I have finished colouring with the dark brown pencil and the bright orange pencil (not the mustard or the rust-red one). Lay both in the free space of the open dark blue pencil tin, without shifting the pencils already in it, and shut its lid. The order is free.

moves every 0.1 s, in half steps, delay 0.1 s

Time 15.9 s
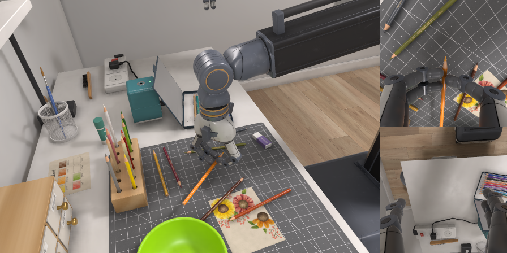C539 R505565505500600500523500403126t500425646i512574647m488574647e529509500 L503620366500600500583500444002t500511629i512492631m488492630e528556370

hold
L502486512500496502500
L501472526500494502500
L500456548501490504500
L501448568503486506500
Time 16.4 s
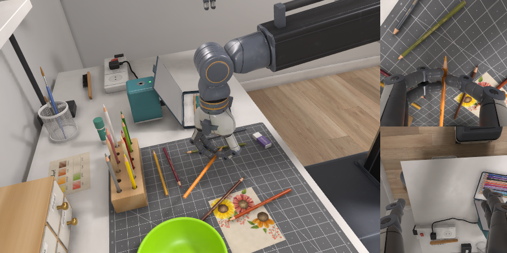C539 R505565504500600500523500403126t500425646i512574647m488574647e529509500 L503617369499600501584501446002t500511629i512492631m488492630e529554372

L500444589503480510500
L498446603503476510500
L495456614505474509500
L493470618507474509500
L491484618508474511500
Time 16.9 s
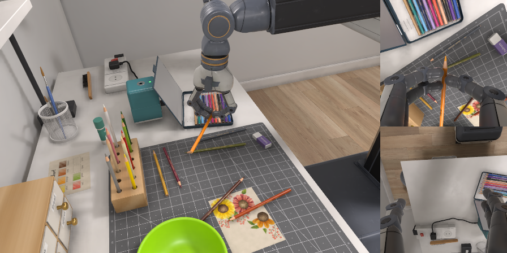C539 R505565505500600500523500403126t500425646i512574647m488574647e529509500 L502605395491600503593510464002t500511629i512492631m488492630e533544391

L490492620508474511500
L488500621508474511500
L485506619508474511500
L479514614510474511500
L474524608509474509500
